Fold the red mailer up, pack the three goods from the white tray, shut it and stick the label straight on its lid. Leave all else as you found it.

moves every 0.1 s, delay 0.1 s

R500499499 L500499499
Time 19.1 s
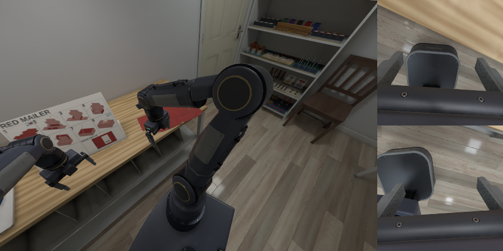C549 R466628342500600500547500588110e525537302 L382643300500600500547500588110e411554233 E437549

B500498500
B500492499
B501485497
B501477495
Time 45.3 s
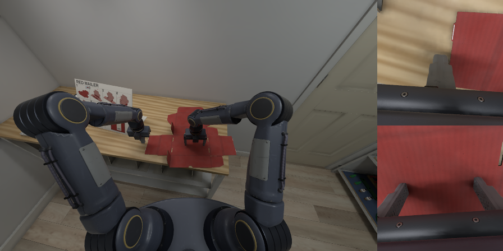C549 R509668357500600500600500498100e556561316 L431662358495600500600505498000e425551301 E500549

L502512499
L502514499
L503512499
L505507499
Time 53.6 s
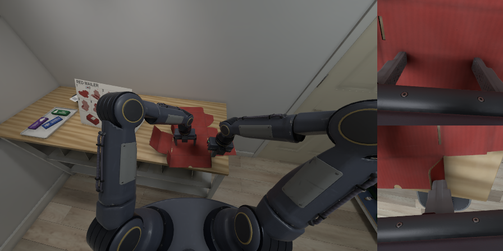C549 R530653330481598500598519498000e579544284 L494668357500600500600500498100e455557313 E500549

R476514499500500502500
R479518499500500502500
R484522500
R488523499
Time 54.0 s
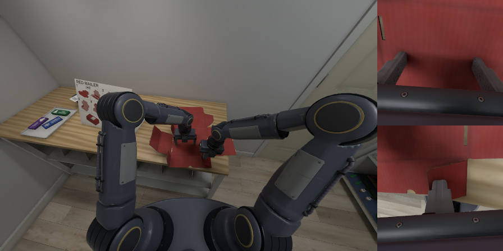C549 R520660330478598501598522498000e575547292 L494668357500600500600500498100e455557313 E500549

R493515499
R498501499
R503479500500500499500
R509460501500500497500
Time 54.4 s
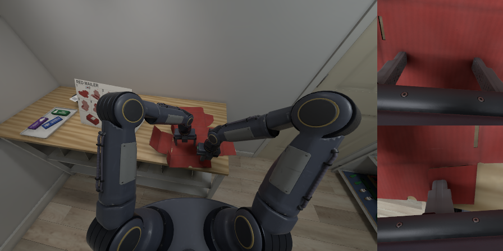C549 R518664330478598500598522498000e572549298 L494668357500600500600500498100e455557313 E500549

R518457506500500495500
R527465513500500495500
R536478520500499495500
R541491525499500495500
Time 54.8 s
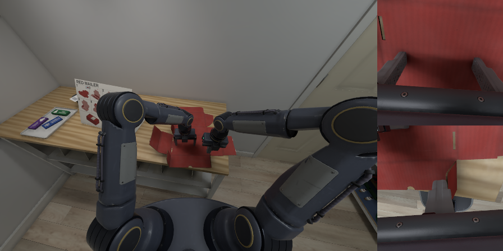C549 R527647334484599501599516498000e576544286 L494668357500600500600500498100e455557313 E500549

R543497530499500495500
R540499533500500495500
R530502539501500495500
R519506545500500495500e501518532
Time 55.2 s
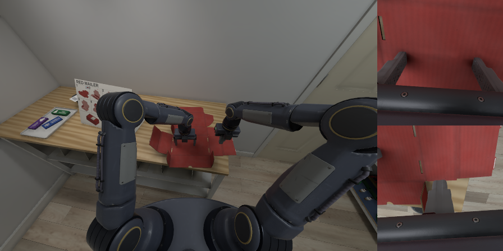C549 R544646347491600500600509498000e579546287 L494668357500600500600500498100e455557313 E500549

R514509549500500495500
R511510550501500495500
R509510549501500495500
R509513547501500495500
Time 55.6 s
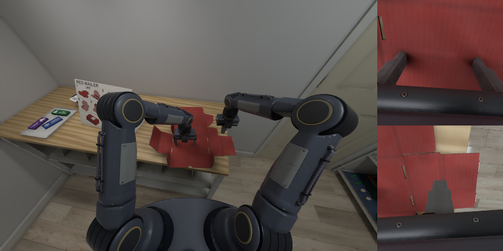C549 R551650369498600500600502498000e578555302 L494668357500600500600500498100e455557313 E500549

R506526534501500495500
R502536518501500496500
R500526507501500497500
R500510502
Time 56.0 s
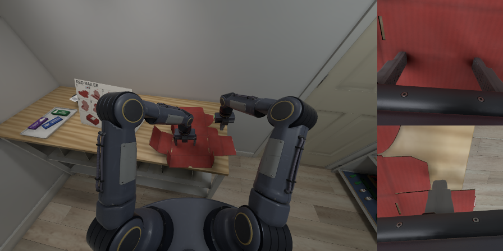C549 R554662381504600499600496498000e573566315 L494668357500600500600500498100e455557313 E500549

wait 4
R499499499
hold
hold
R499500500
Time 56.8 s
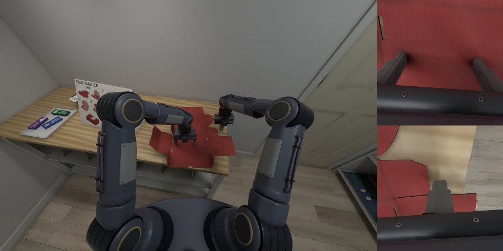C549 R553663381505600500600495498000e573567316 L494668357500600500600500498100e455557313 E500549

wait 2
R499505499
R498511499
R498514500
R498512500
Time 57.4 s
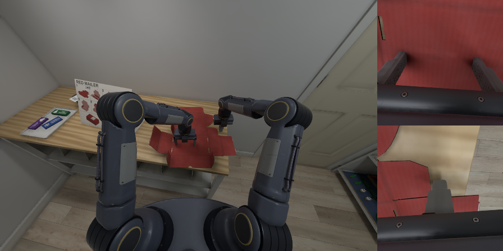C549 R553665381505600500600495498000e572568317 L494668357500600500600500498100e455557313 E500549

R496507499
R494501499
R492500500
R493499500
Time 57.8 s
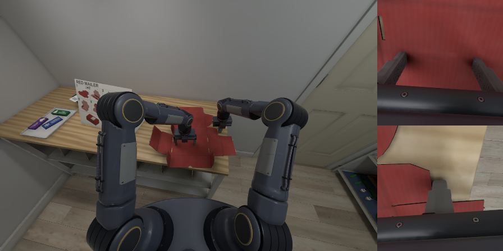C549 R552668381506600500600494498000e571569318 L494668357500600500600500498100e455557313 E500549

R495493500500500502500
R494486500500500503500
R492481500500500504500
R490481500500499504500
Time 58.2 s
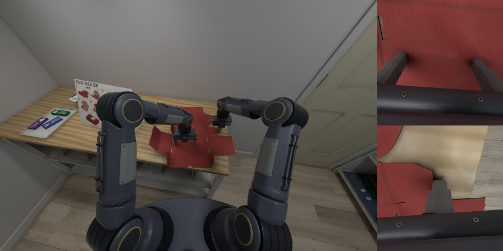C549 R551666381504600500600496498000e571568318 L494668357500600500600500498100e455557313 E500549

R488482499500499505500
R486483499501500505500
R485486499501500505500
R482487499500500506500e504500498
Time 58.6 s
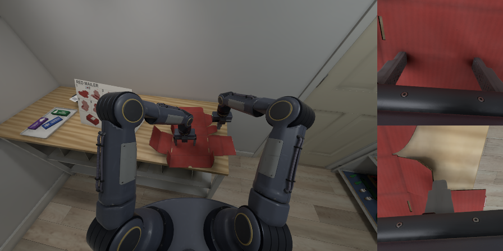C549 R548658382499600500600501498000e572566315 L494668357500600500600500498100e455557313 E500549

R476488500500500508500
R471491500500500509500
R468495500500499509500
R468498499500500508500
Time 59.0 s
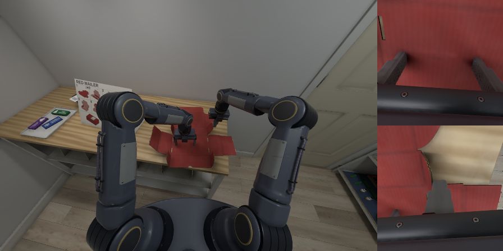C549 R539653382489599500599511498000e573565315 L494668357500600500600500498100e455557313 E500549

R470504499500500506500
R472509499500500505500
R475515500
R479519500500500501500
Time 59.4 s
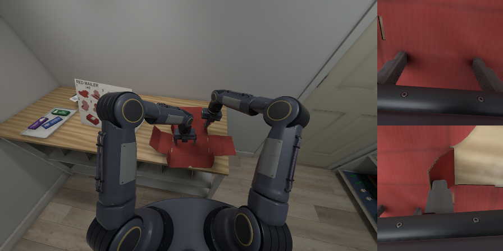C549 R526655382479598500598521498000e571567317 L494668357500600500600500498100e455557313 E500549

R484522500500500501500
R489522499
R494515499
R498502499
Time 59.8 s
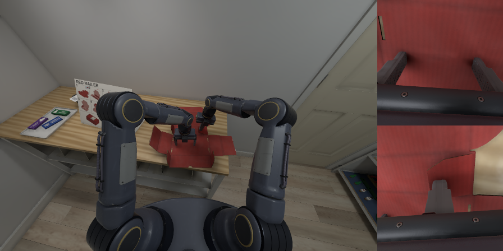C549 R519664382478598500597522498000e567572321 L494668357500600500600500498100e455557313 E500549

R503479500500500499500
R508460499500500497500
R518457497501500495500
R530464495500499495500
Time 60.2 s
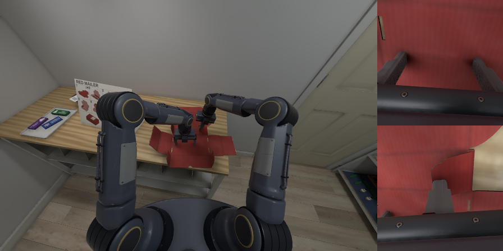C549 R520657382480598500598520498000e567568319 L494668357500600500600500498100e455557313 E500549

R541480492499499495500e518488485
R548491491500500495500e522491485
R551496490500500495500
R550497490500500495500
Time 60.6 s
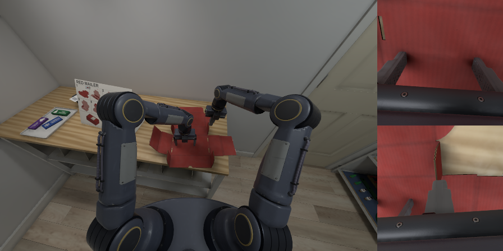C549 R536647379487599501599513498000e574562311 L494668357500600500600500498100e455557313 E500549

R550498489500500495500
R549499487500500496500
R543504478499500496500
R537509469499501495500
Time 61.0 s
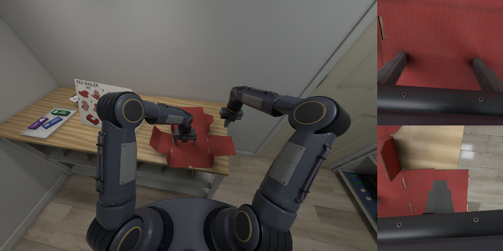C549 R558646374494600501600506499000e581558304 L494668357500600500600500498100e455557313 E500549

R530514462500501494500
R523519461500500495500
R514530472500500495500
R507538485500500496500
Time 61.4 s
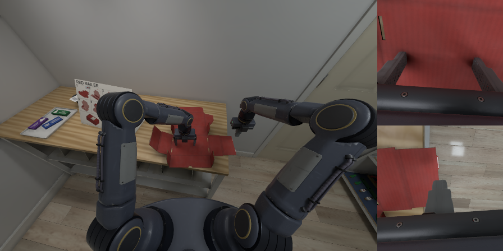C549 R572652359501600500600499498000e585552294 L494668357500600500600500498100e455558313 E500549

R502527493
R500508498500500499500
hold
hold
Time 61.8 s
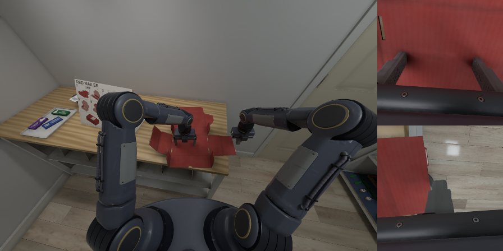C549 R574663355505600500600495498000e585554296 L494668357500600500600500498100e455557313 E500549

R499505499
R498511499
R497513499
R497512499
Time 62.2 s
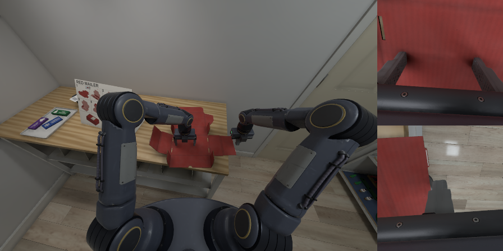C549 R573665355505600500600495498000e585555298 L494668357500600500600500498100e455557313 E500549

R495507499
R494502499e501503503
R494499500
R495498500
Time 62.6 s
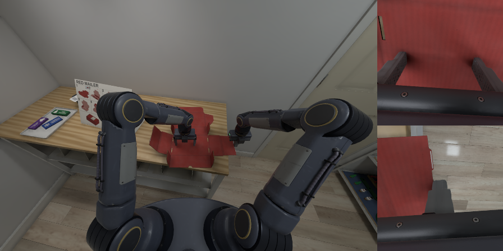C549 R572669355505600500600495498000e585557300 L494668357500600500600500498100e455558313 E500549

R494491500500500504500
R494484500500500509500
R493484500500500514500
R492487500500500518500
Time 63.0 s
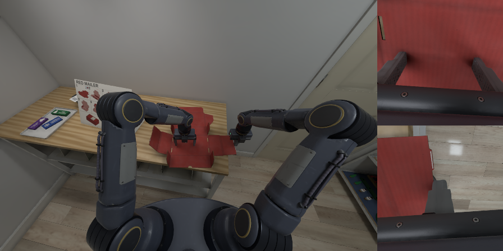C549 R571666355500600500600500498000e587556298 L494668357500600500600500498100e455557313 E500549

R491488500500500519500
R490488500501500519500
R488489500501500519500
R487490500501500519500
